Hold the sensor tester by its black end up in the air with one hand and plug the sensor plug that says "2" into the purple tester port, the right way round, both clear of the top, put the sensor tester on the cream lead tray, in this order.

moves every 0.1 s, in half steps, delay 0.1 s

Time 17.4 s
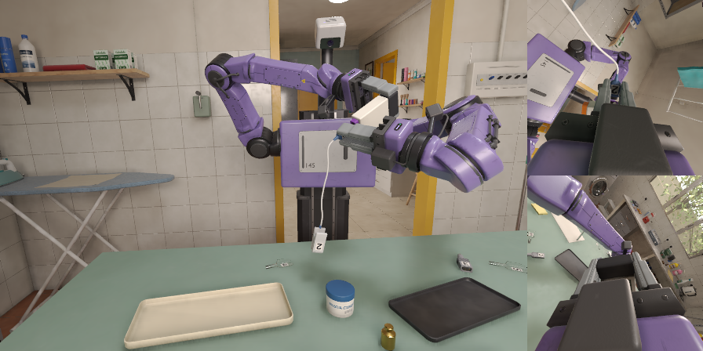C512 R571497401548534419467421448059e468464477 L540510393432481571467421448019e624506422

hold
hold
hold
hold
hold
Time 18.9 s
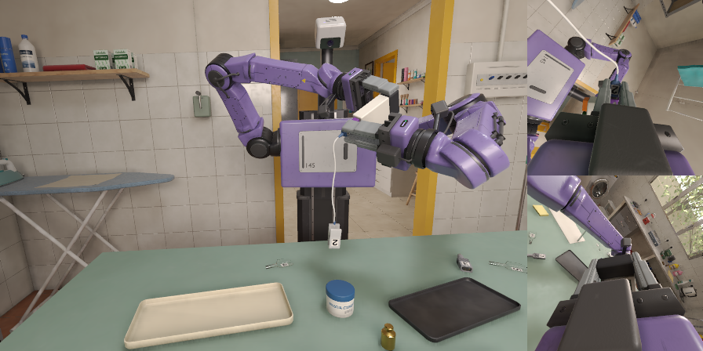C512 R572496402549534419468421448059e468464478 L544509394432481571467422447019e628504423

hold
hold
L501496502
L493502499
L487506495
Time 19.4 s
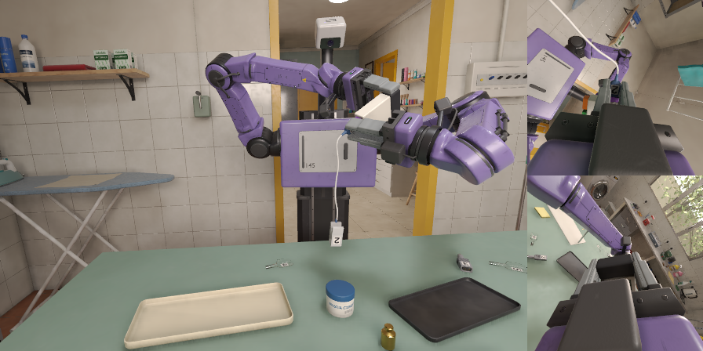C512 R572496402549533419467421448059e468464478 L545508395432481571467421448019e629504424

L485508496
L489506496
hold
hold
hold
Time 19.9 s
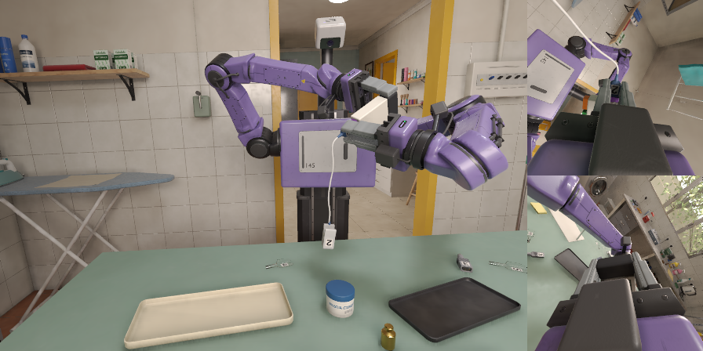C512 R570497401547534419467421448059e468464478 L543509394433480572467421448019e626506423

R504496503
hold
hold
hold
hold
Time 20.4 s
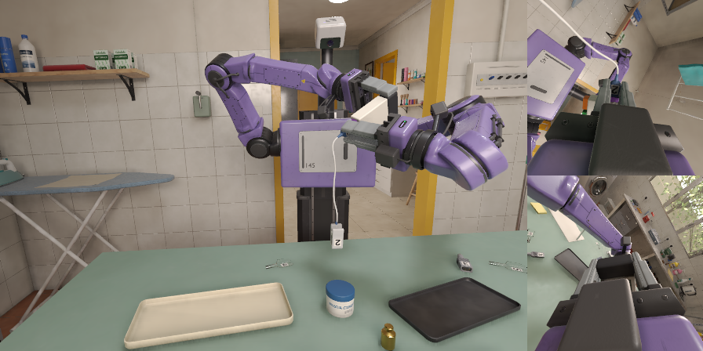C512 R570497401547534419467421448059e468464478 L543509394433480572467421448019e626506423

hold
hold
hold
hold
hold
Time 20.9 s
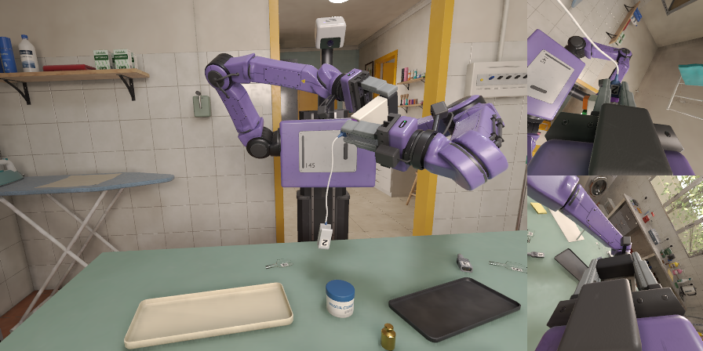C512 R570497401547534419467421448059e468464478 L543509394433480572467421448019e626506423

hold
hold
hold
hold
hold
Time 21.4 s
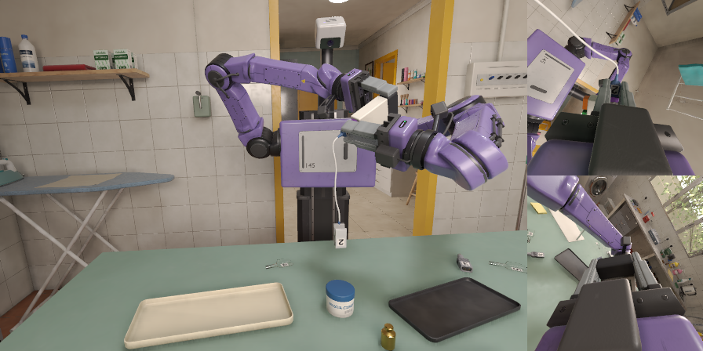C512 R570497401547534419467421448059e468464478 L543509394433480572467421448019e626506423

hold
hold
hold
hold
hold
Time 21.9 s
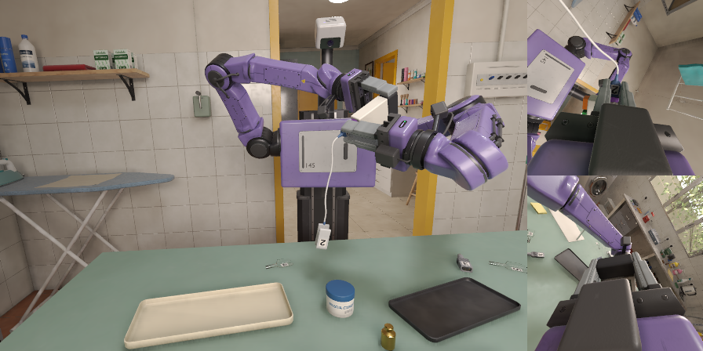C512 R570497401547534419467421448059e468464478 L543509394433480572467421448019e626506423

hold
hold
hold
hold
hold
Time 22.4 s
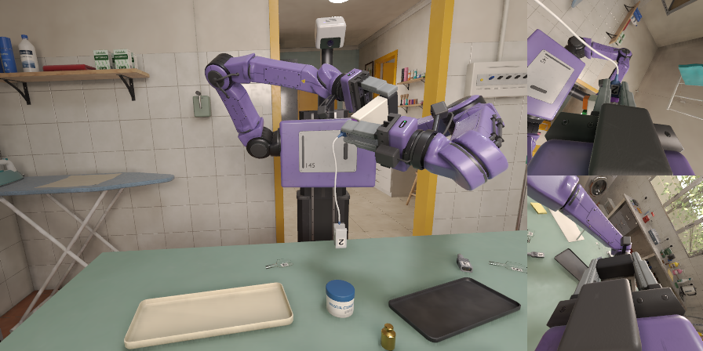C512 R570497401547534419467421448059e468464478 L543509394433480572467421448019e626506423

hold
hold
hold
hold
hold
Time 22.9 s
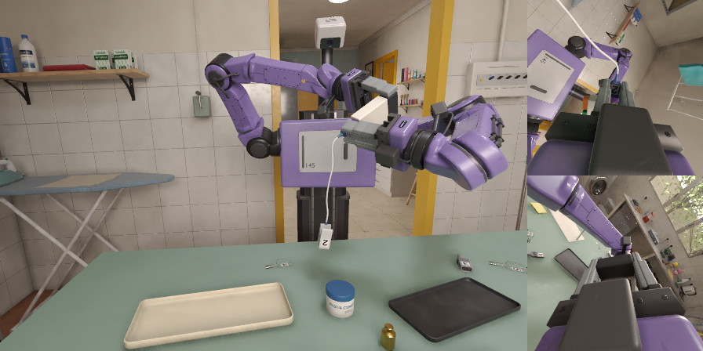C512 R570497401547534419467421448059e468464478 L543509394433480572467421448019e626506423

hold
hold
hold
hold
hold
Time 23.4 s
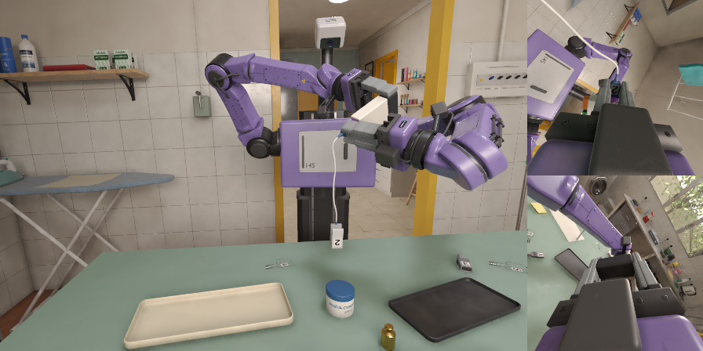C512 R570497401547534419467421448059e468464478 L543509394433480572467421448019e626506423

hold
hold
hold
hold
hold
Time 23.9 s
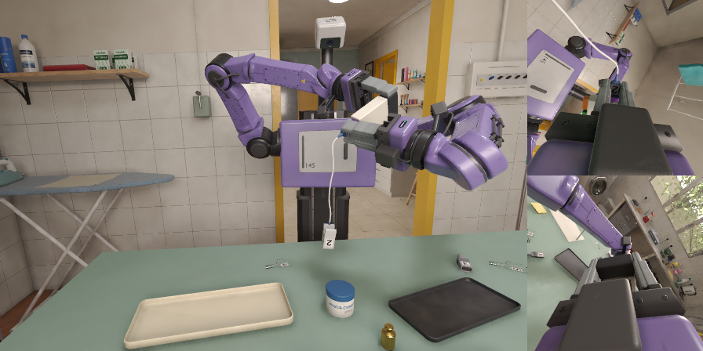C512 R570497401547534419467421448059e468464478 L543509394433480572468421448019e626506423

hold
hold
hold
hold
hold
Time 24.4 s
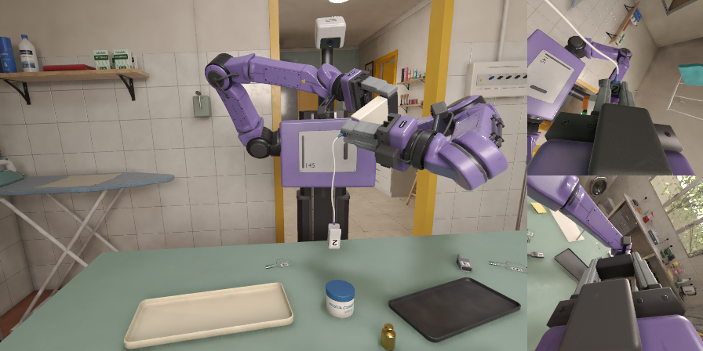C512 R570497401547534419467421448059e468464478 L543509394433480572468421448019e626506423

hold
hold
L498500501499500498528
L500500500
hold
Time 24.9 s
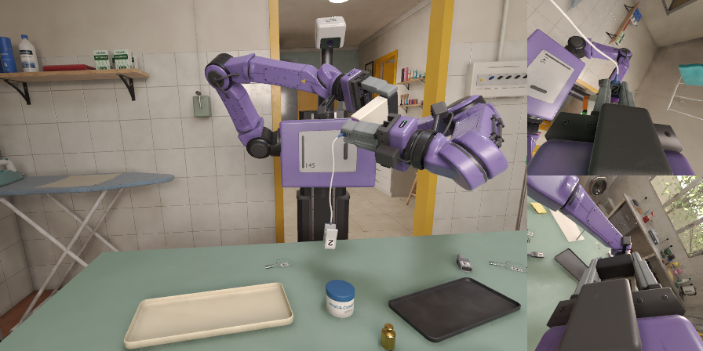C512 R571497401548534419467421448059e468464478 L543509394433480572467421448037e626506423

L504500498
L513504489
L525506474
L545512456
L564516444
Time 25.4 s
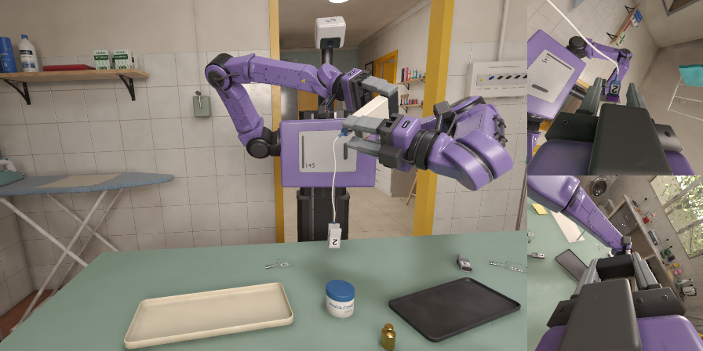C512 R571497402548534419467421448059e468464478 L545510392433481572467421448047e626508422

L581520460
R497500499 L591520486
R489502496504500503500 L596518513
R479504493507498505500 L592516528
R465506484512498510500 L575512530
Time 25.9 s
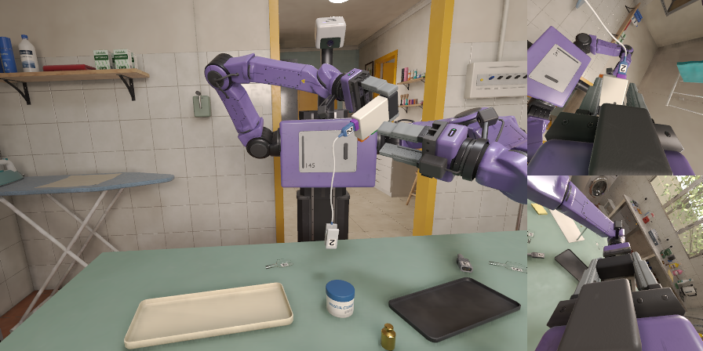C512 R570497401548535419468422447059e467464478 L562514387433481571467421448047e636512423

R453508476515496513500 L552508524
R438512470521496516500 L527504514
R427516465525496519500e457534485
R414520460528496522500
R403522456532494524500
